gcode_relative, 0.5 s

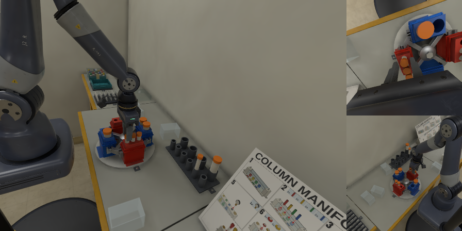R 364 -64 943, 0 0 -100, 0 100 0, 33. Base. Camera 195 -583 1363, 50 70 -50, 85 -50 15

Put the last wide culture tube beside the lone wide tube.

G91 G1 X30.2 Y-24.9 Z23.5 A0.2 B-1.4 C-10.0 S46.3
